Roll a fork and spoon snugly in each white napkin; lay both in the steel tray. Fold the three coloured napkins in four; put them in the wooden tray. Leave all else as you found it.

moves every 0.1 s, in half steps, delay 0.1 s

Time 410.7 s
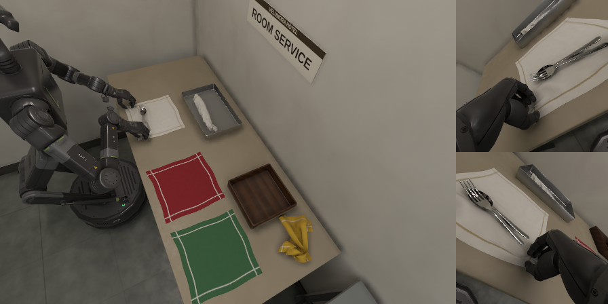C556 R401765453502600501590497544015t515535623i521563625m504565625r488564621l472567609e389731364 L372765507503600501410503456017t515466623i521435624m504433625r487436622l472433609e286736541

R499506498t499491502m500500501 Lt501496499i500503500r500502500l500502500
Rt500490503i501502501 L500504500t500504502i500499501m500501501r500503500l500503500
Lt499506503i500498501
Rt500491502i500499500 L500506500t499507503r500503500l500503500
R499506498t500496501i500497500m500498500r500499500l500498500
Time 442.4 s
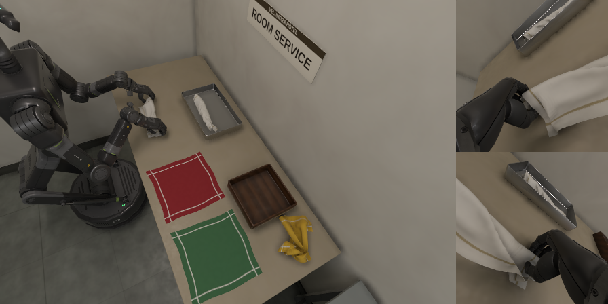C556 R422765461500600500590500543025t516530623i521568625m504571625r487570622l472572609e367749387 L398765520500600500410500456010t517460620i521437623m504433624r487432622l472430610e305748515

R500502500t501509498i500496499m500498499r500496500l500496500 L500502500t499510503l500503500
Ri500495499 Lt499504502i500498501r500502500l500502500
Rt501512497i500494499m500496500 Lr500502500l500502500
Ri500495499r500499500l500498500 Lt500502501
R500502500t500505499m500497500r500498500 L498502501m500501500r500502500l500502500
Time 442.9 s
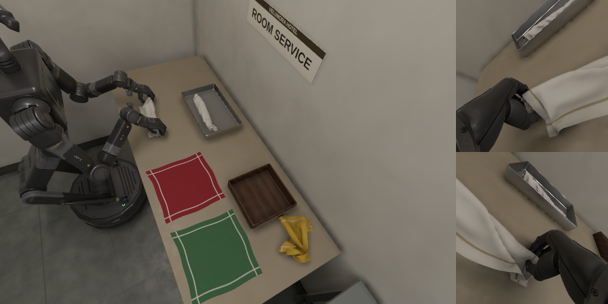C556 R422765461500600500590500543012t516539621i521563624m504569624r487566622l472568609e367749387 L398765520500600500410500456020t515469624i521435625m504433625r487437622l472435610e305748515

Rt499498501i500499500r500497500l500497500
Rt499495502i500501501
Rt499496502i500500501r500498500l500498500 Lt500501500i501500500
Rt500500501i500499500m500499500 Lt500497499i500503500m500502500
Rt500501500i500499500r500498500l500498500 Lt500493498i500505499m500503499
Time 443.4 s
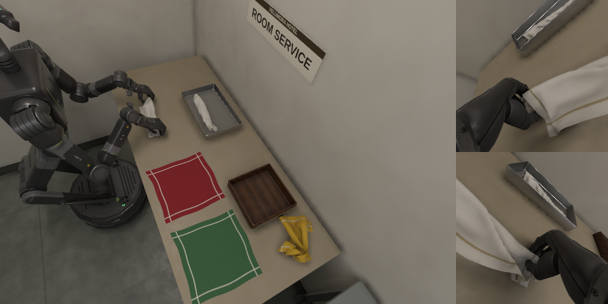C556 R422765461500600500590500543012t516538622i521562624m504567624r487563622l472565609e367749387 L398765520500600500410500456020t516469623i521434625m504434625r487439622l472437610e305748515

Rt500499500 Lt500492498
Rt500499500m500499500 Lt500492498i500505499m500503499r500501500l500501500
Rt500505498i500497499m500498500r500499500 L499502498t501487496i500508498m500504499
Rt501512496i500493498m500496499 Lt501487495i500508498m500504499r500502500l500502500
Lt501491497m500504500r500502500
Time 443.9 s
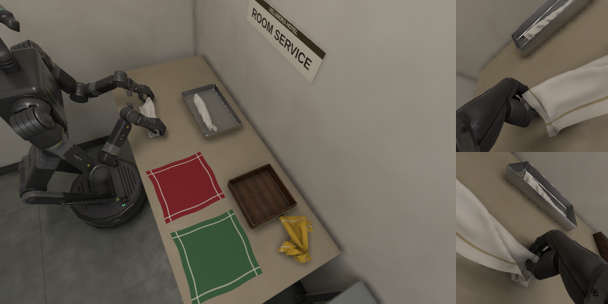C556 R422765461500600500590500543008t516540621i521560624m504565624r487561622l472563609e367749387 L398765520500600500410500456001t516456620i521442623m505439623r487440622l472438610e305749515

Rl500499500 L500502500t500496499i500504499m500502500r500502500l500502500
Rt501506498m500498500r500499500 Lt500500501i500503500r500502500l500502500
Rt501504499i499496499m500499500l500498500 Lt500502501i500502500m500500501r500502500l500503500
Rt500502500r500499500 Lt500504502i500500501r500502500
Rt501504499m500499500r500499500 Lr500502500
Rt502512495i500492498m500497499 Lt500500501i500501500l500501500
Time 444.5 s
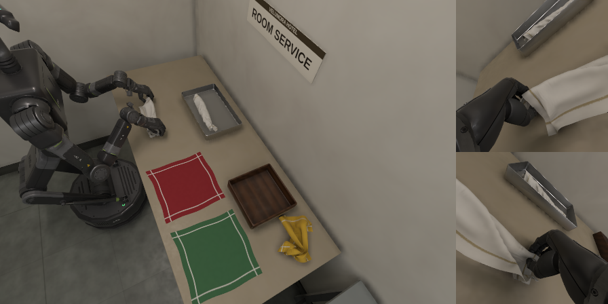C556 R422765461500600500590500543004t516542621i521560624m504563624r487560622l472561609e367749387 L398765520501600500410500456000t516458621i521443624m505442624r487443622l472442610e304749515

Rt502516493i500489497m500495499r500499500 Lt500497499i500502499m500501500r500502500l500501500
Rt503520490i500486495m501494498 L499502498t501489496i499507498m500504499l500502500
Rt503520490r500499500l500499500 Lt502483493i499510497m500506498
R500502500t503521490i499485495m500494498r500499500l500498500 L498502499t503479489i499513495m500506497
Rm500494498r500499500 Lt503478489i499514495m500506498r500501500l501501500
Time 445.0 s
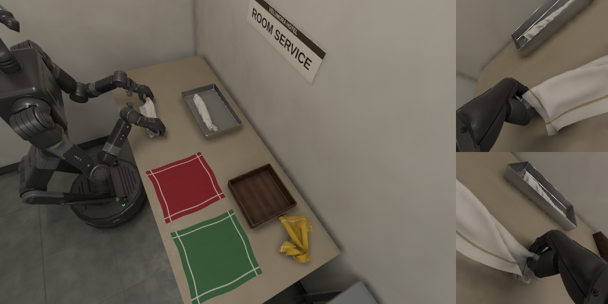C556 R422765461500600500590500543002t516544621i521560624m504561624r487558622l472561609e367749387 L398765520501600500410500456000t515457622i521444624m505444624r487446622l472444610e305749515

Rr500499500 Lt504478489i499515494r500502500
R502502499t503521489i499484494m500493498r500498500l501499500
Rt503522489i499483494 Lt504478489i500516494m500506498r500502500l500502500
Rl500499500
Rr500499500l500499500 Li499517493
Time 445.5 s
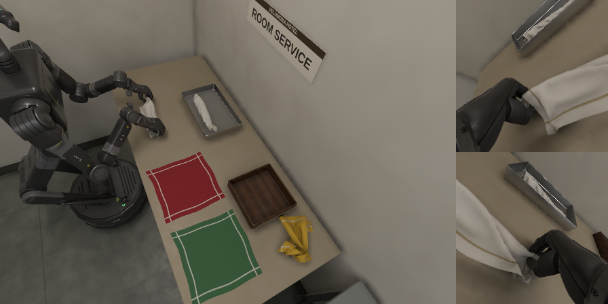C556 R422765461500600500590500543001t516544621i520560625m504560624r487556622l473559609e367749387 L398765519501600500410501456000t515455621i520443625m504446624r487448622l473445610e304749515

Ri500482493m501493497r500499500l500498500 Lt504478489m501507497
R500502500t503523488 Lr500501500l500501500
R500496500 L501498502501502502500
R501490502 L501492502501502504500i501518493
R502484501 L501484502
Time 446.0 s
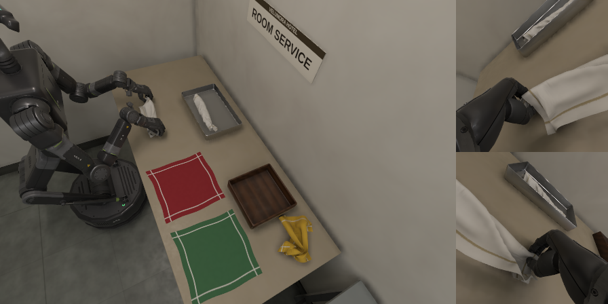C556 R422764461500600500590500543000t516544622i521560625m504559624r487555622l473557609e367749387 L398765519500600500410500456000t514454621i519443625m504446624r487449622l472447610e304749515

R502480499 L502480499t505477489
R499478498 L500478500t504477488
R500476500r500499500 L500476500m500508496r500501500l500501500
R500472500 L500472500i497519492
R500470500 L500470500
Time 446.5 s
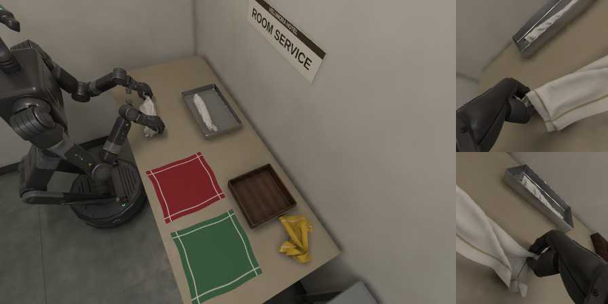C556 R422760461500600500590500543000t516544622i521560625m504559624r487555622l473556609e369748388 L398760520499600500410499457000t516454622i523443626m504445625r487449622l472448610e307748516

R500470500 L500470500t503477488e513494511
R500470500 L500470500e512490520
R499474498e519492503 L500474500e511488524
R500478500e522490498 L500478500r500501500e508490523
R499488498e515494496 L500486500e506494515
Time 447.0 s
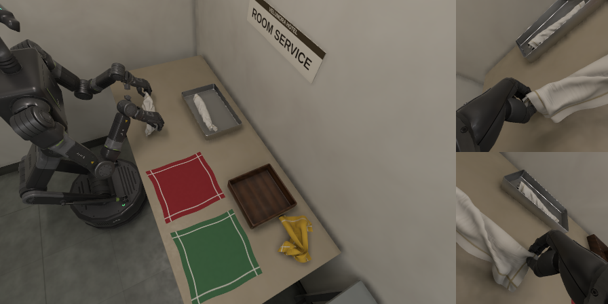C556 R422752461500600500590500543000t516544622i521560625m504559624r487554622l473556609e372746391 L398753520499600500410499457000t517453622i525443626m504446625r487450622l472448610e311746520

R500494500501498502500
hold
R499498498500500500500
hold
hold
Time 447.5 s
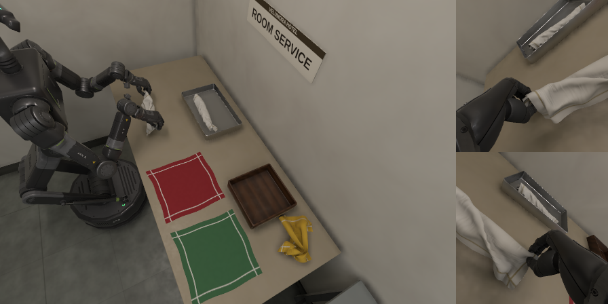C556 R422751461499600500590501544000t516544622i521560625m504559624r487554622l473556609e374746390 L398751520499600500410499457000t517453622i525443626m504446625r487451622l472448610e312745522

hold
hold
R498502501 L498504499
R498504499 L495510497
R495508497 L490516494
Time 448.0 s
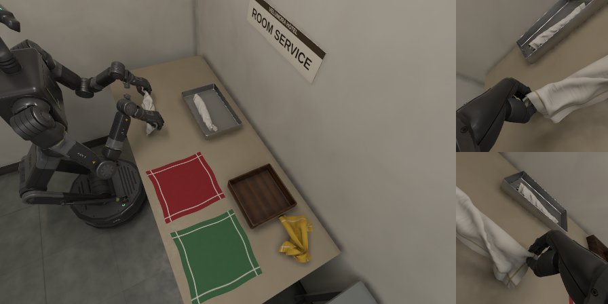C556 R422751461500600500590500544000t516544622i521560625m504559624r487554622l473556609e374746390 L398752519499600500410499457000t517453622i525443626m504446625r487451622l472448610e311745521

R493510496 L488520493
R488512495 L485522492
R488514493 L480524489
R486514494 L478524487
R486512494 L478524487
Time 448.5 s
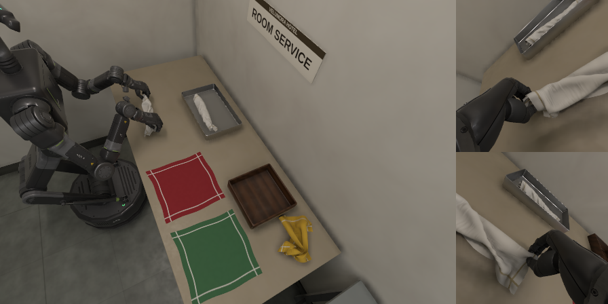C556 R420754460500600500590500544000t516544622i521560625m504559624r487554622l473556609e371747388 L395757518499600500410499457000t517453622i525443626m504446625r487451622l472448610e306747520

R486510494 L480520489
R490506494 L483514490m501508496
R493504496 L485512492
R493504496 L490508494
L495504497t501485493i496514495m500505498r500497500l500498500
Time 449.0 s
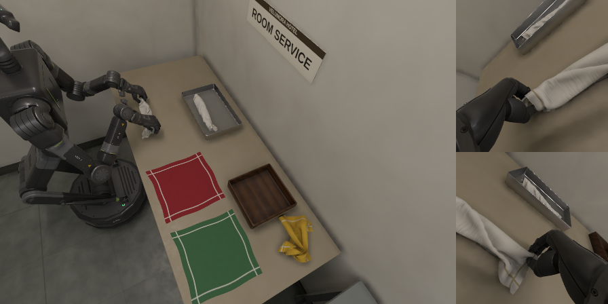C556 R417757458500600500590500544000t516544622i521560625m504559624r487554622l473556609e368748385 L390762515499600500410499457000t517453622i525444626m505446625r487451622l472448610e299748518

Lt499500499i496505497m499499499r500493500l500495500
Lt498510502i497499499m499496500r500491500l500494500
Lt499512503i498498500m500495501r500493500
Lt500512503i499498500m500496501l500495500
L500498500i499496500m500496500r500496500l500494500
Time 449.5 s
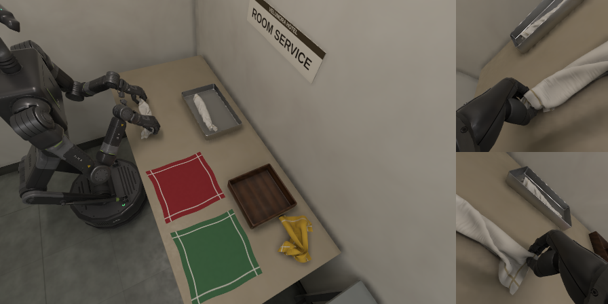C556 R417757458500600500590500544000t516544622i521560625m504559624r487554622l473556609e368748385 L389763515499600500410499457003t515461623i522443625m504443625r487443622l472443610e298749518

Lt500505500i500496500m500496500r500495500l500494500
Ll500495500
L500498500i500498500
Lt500502500i500498500m500498500r500498500l500498500
L500496500t500504500i500495500m500495500r500496500l500496500
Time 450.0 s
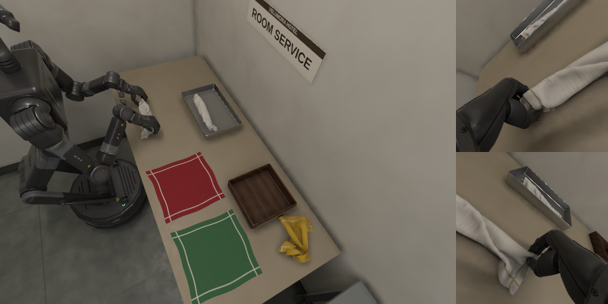C556 R417757458500600500590500544000t516544622i521560625m504559624r487554622l473556609e368748385 L389763515499600500410499457016t515469624i521438625m504438625r487437622l472435610e298749518

Lm500496500
hold
Lt500502500i500498500m500498500r500498500l500498500
L500498500t500505500i500496500m500495500r500495500l500495500
L500496500m500496500
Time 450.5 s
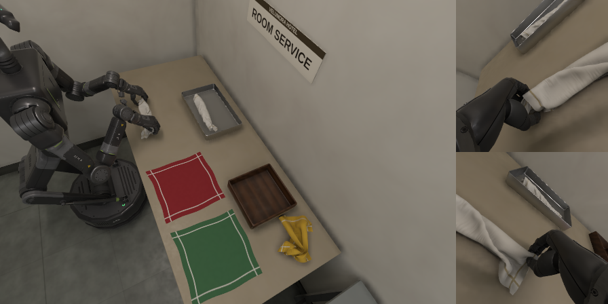C556 R417757458500600500590500544000t516544622i521560625m504559624r487554622l473556609e368748385 L389763515499600500410499457026t515473624i521433625m504433625r487432622l472431610e298749518

hold
Li500498500m500498500r500498500l500498500
Lt500504500i500495500m500496500r500496500l500496500
L500498500i500496500m500496500
hold
hold
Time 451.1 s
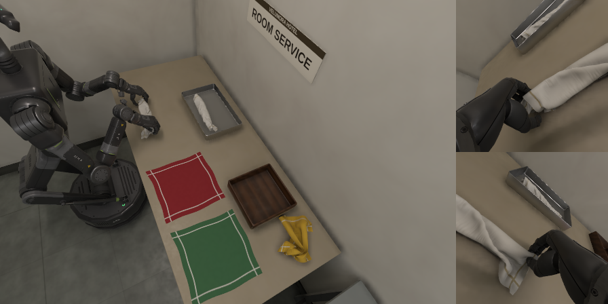C556 R417757458500600500590500544000t516544622i521560625m504559624r487554622l473556609e368748385 L389762515499600500410499457039t514480624i521426625m504426625r487425622l472424610e298749518

hold
Lt501503500i500498500m500498500r500498500l500498500
L499498498l500497500
L500496500m500498500
Lt500501500
L500498500
hold
